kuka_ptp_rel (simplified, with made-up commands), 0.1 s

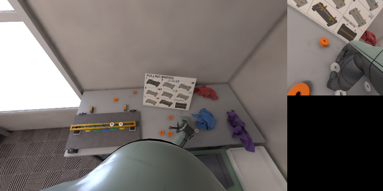R joints 31 3 84 17 -53 -29, 543 -206 -2, 0 -1 -100, 99 -15 0, 18, tips 22 30 129, 23 83 130, 8 52 89, -13 48 79. Torso joints 836. Base. Head 10 53. Camera 103 13 948, 60 11 -80, 17 -98 0

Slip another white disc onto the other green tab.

GRIP(15.5)
SET_index({index_x 1.1, index_y -0.9, index_z 0.1})
